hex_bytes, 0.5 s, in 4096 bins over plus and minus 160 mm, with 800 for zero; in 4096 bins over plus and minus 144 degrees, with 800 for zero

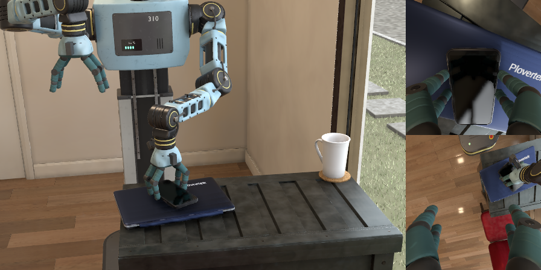R -332 376 1389, 0 100 0, 99 0 -11, 112, tips 19 -66 131, 19 66 131, -19 66 131, -19 -66 131. L -119 707 1443, 0 100 1, 81 -1 59, 75, tips 19 45 131, 19 -46 131, -19 -45 131, -19 45 131. Camera 752, -1 35 94, 100 2 0

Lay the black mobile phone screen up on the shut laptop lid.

8018057FF8008008000008008008008008008008008008008008008008068058528008008007388009178188006478458006568448009C4843
